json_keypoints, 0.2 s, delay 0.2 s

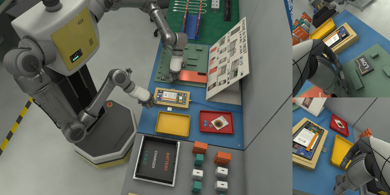R 441 42 875, 11 2 -99, 98 15 11, 9, tips 17 33 122, 18 69 123, 7 47 80, -11 43 71. L 450 310 818, 1 -3 -100, -36 93 -3, 14, tips 16 -29 122, 18 -73 124, 7 -47 72, -11 -45 64. Base. Camera 821 -462 1860, -34 45 -82, 84 53 -6
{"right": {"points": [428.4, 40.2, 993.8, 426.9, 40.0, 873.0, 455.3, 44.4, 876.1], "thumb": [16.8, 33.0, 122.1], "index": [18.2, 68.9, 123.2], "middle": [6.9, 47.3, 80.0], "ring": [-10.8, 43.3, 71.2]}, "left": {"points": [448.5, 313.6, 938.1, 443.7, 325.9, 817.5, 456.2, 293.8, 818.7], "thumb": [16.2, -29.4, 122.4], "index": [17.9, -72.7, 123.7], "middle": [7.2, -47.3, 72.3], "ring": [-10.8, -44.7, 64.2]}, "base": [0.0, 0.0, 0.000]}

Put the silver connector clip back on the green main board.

{"right": {"points": [428.3, 40.1, 993.8, 426.8, 40.0, 873.0, 455.3, 44.4, 876.1], "thumb": [16.5, 32.9, 122.1], "index": [18.1, 69.0, 123.2], "middle": [6.8, 47.7, 79.9], "ring": [-10.8, 43.5, 71.0]}, "left": {"points": [448.1, 313.9, 947.4, 445.9, 319.5, 827.2, 453.2, 300.8, 827.8], "thumb": [17.2, -36.9, 120.4], "index": [18.9, -66.2, 121.7], "middle": [7.2, -47.6, 68.9], "ring": [-10.8, -45.9, 60.8]}, "base": [0.2, 0.1, 0.000]}
